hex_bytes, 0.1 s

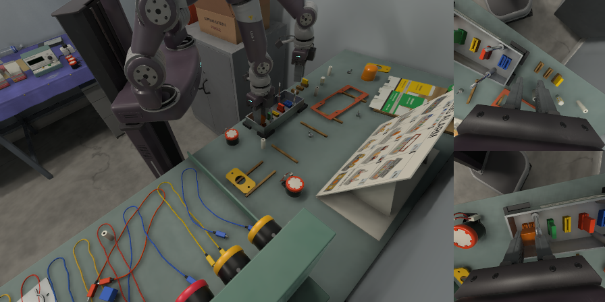R 55 573 647, -1 100 1, 77 0 64, 26. L 225 517 811, 0 100 1, 46 0 89, 27. Base. Camera 618, -10 75 65, 99 13 0

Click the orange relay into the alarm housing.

800800800800800800FFF800800800800800800B57800800800
